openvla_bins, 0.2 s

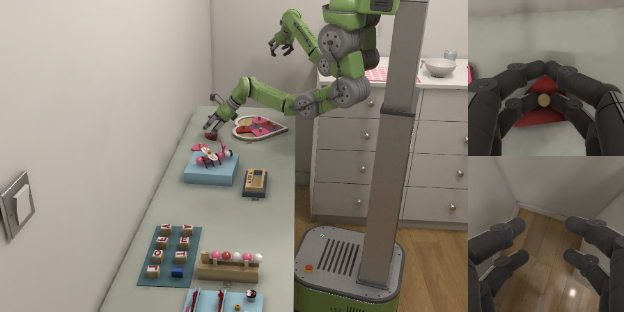R 223 -517 2530, -15 40 90, 97 -11 21, 35, tips 18 -26 146, 18 26 146, -18 26 147, -18 -26 147. L -103 -110 2126, -62 63 47, 21 -44 87, 0, tips 18 5 147, 18 -7 146, -18 -14 147, -18 11 147. Base. Camera 899, -1 -89 -45

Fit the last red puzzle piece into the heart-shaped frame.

128 128 128 128 128 128 71 128 128 128 128 128 128 128 128 128 128 128 128 128 127 128 128 128 128 0 128 130 130 128 124 130 128 124 130 128 133 130 128 128 128
